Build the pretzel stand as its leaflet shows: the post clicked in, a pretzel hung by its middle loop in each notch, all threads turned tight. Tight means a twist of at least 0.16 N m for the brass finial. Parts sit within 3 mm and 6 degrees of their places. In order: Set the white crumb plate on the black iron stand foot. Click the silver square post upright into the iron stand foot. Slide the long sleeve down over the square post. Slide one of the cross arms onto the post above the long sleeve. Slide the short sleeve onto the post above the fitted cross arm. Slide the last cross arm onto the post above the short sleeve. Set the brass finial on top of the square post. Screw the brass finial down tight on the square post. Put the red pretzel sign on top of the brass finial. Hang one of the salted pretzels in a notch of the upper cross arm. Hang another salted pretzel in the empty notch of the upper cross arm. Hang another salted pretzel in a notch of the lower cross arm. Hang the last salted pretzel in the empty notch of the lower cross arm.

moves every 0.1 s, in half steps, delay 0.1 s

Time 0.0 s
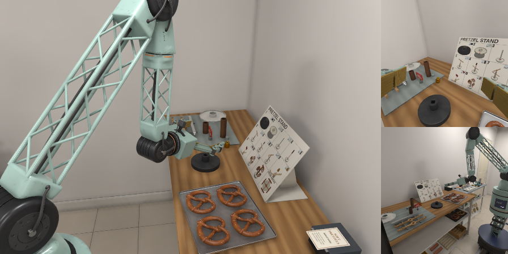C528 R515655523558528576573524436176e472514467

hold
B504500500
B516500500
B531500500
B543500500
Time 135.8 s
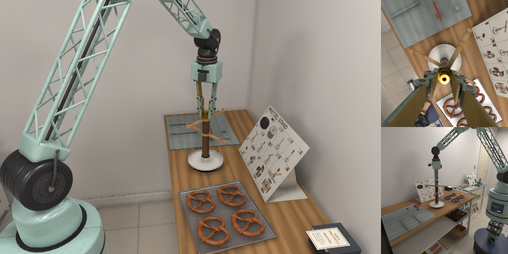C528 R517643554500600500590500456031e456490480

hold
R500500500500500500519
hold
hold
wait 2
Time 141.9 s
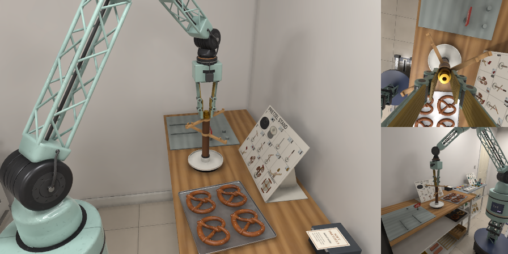C528 R517643553499600500600501501031e456490480

R501500502501562497500
R502500499501540497500
R500500500500522500500
R500500500501512502505
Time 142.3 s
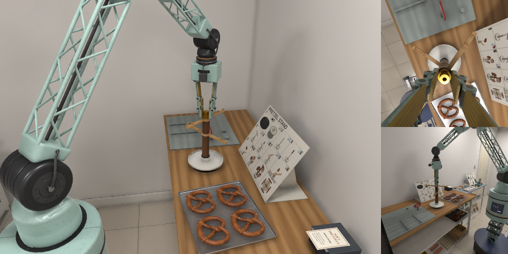C528 R517643554500600500593500462032e455490480

R500500500500508500500
R502500499500508500500
R500500500500506500500
hold
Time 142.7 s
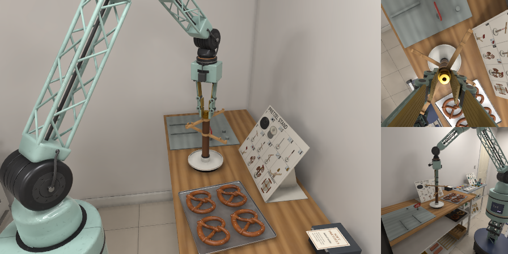C528 R517643554500600500590500457031e455490480

hold
hold
hold
R502500499500500500519
hold
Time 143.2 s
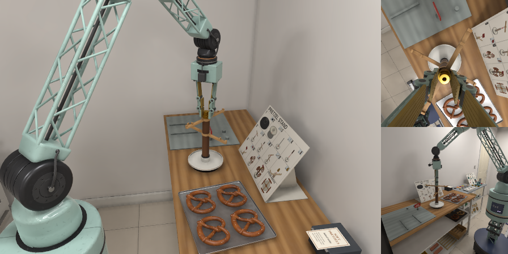C528 R517643554500600500590500456031e455490480

hold
hold
hold
hold
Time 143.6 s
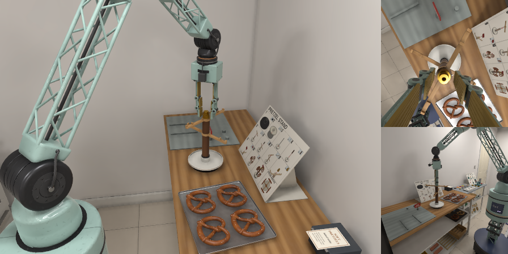C528 R517643554500600500590500456050e456490480

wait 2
R500500500500466500492
R500500500500432500500
R499500503500420500500
R501500502500420500500
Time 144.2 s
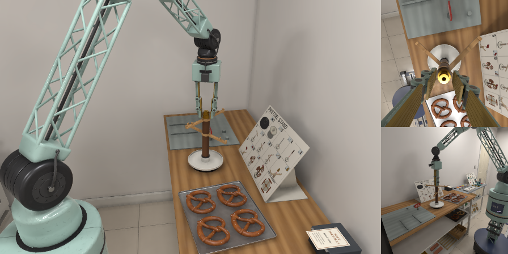C528 R517643554500600500600500495042e455490480

R500500500500422500500
R499500498500448500500
R500500500500480500500
hold
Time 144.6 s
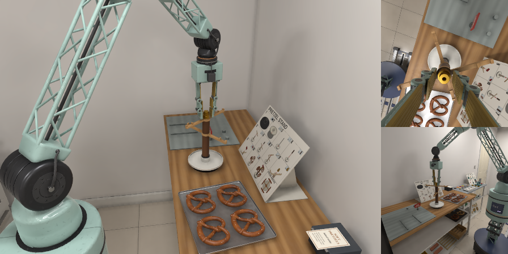C528 R517643554500600500594500534042e455490480

R500500500500500500486
hold
hold
hold
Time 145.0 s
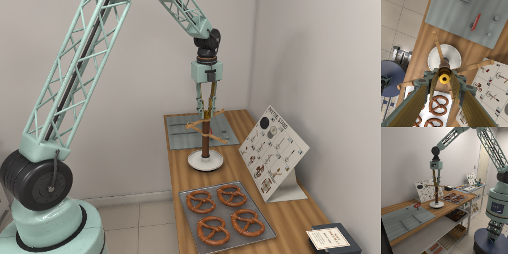C528 R517643554500600500594500534031e455490480

hold
R501500502500500500496
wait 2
R500500500500536500500
R500500500500570500500
R503500501500582500505
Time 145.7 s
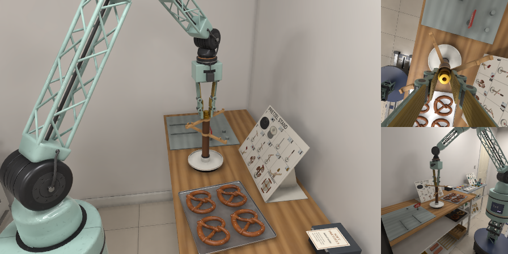C528 R517643554500600500600500509032e455490480

R502500499500580500500
R500500500500562500500
R500502500501540497500
R501502502500522500500
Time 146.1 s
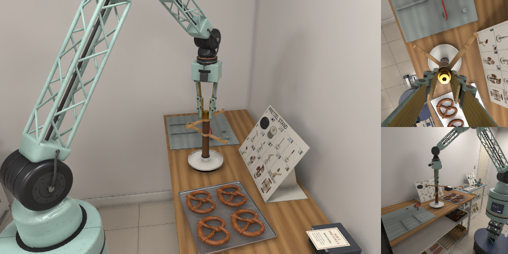C528 R517643554500600500593500464032e455490480

R500500500500512500500
R502500499500508500500
R500500500500508500500
R500500500500506500500
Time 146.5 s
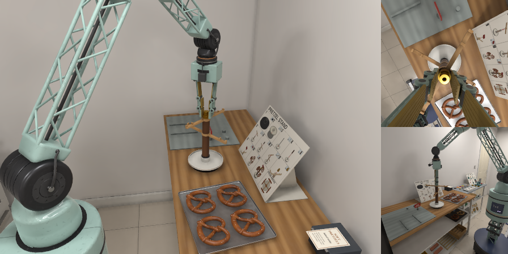C528 R517643554500600500590500457031e455490480

hold
hold
R502500499500500500519
hold
hold
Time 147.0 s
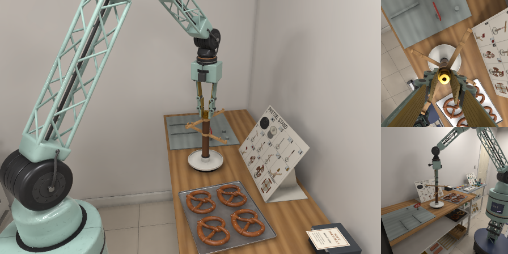C528 R517643554500600500590500456031e455490480

hold
hold
hold
hold
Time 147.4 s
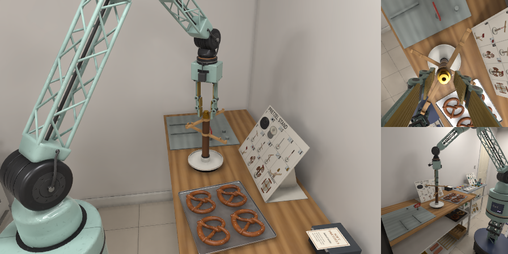C528 R517643554500600500590500456051e455490480

hold
R500500500500466500492
R500500500500432500500
R500500500500420500500
R500500500500420500500
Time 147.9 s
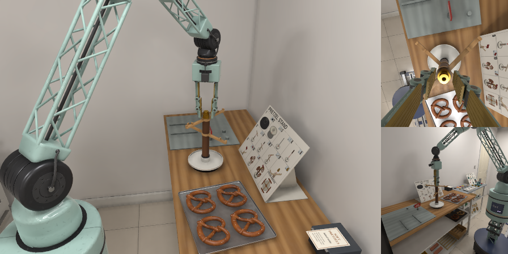C528 R517643554500600500600500495042e455490480

R500500500500422500500
R500500500500448500500
R500500500500480500500
hold
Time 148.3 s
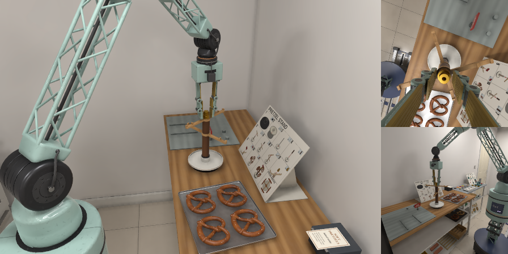C528 R517643554500600500594500534042e455490480

R500500500500500500486
hold
hold
R501500502500502500500
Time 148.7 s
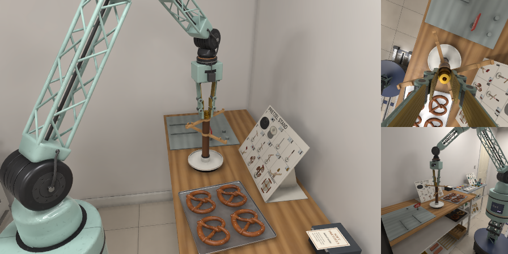C528 R517643554500600500594500534031e455490480

hold
R501500502500500500495
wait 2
R501500502500536500500
R501500502500570500500
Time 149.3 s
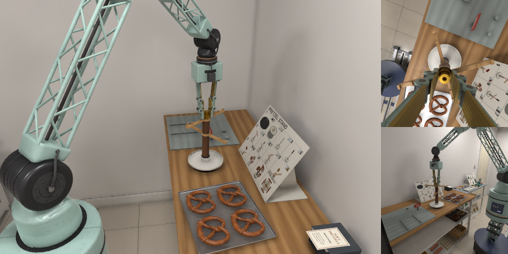C528 R517643554500600500595500531032e455490480

R501500502502582499506
R501500502502580499505
R500500500500562500500
R502500499500540500500
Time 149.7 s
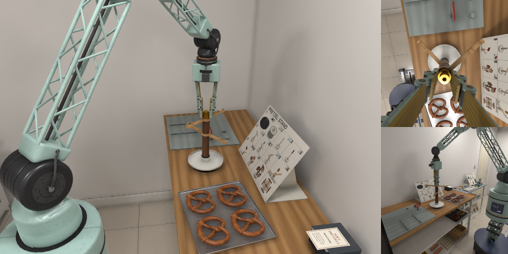C528 R517643554500600500596500474032e455490480

R502500499500522500500
R500500500500514500500
R500500500500510500500
R500500500499508498500
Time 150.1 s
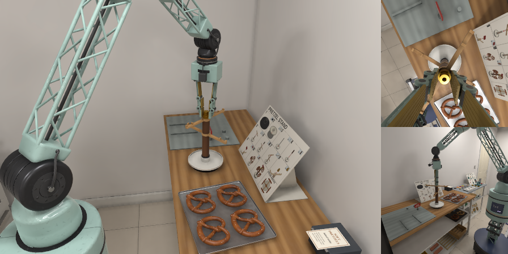C528 R517643554500600500591500458031e456490480

hold
R500500500500502500500
hold
hold
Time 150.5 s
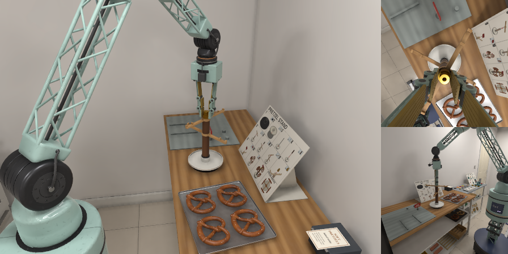C528 R517643554500600500590500456031e455490480

R500500500500500500519
hold
hold
hold
hold
